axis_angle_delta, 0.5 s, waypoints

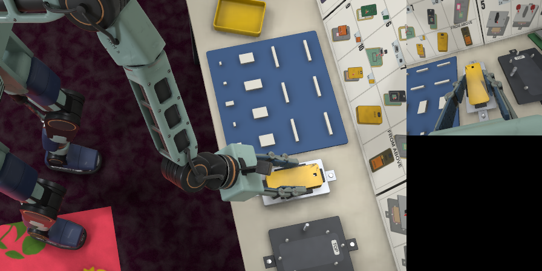R 707 -88 875, 68 28 -68, 38 -93 0, 47. Camera 654 -508 2194, -10 34 -94, 98 18 -4

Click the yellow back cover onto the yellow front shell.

position: -0.1 0.0 -0.9; gripper: 3.8
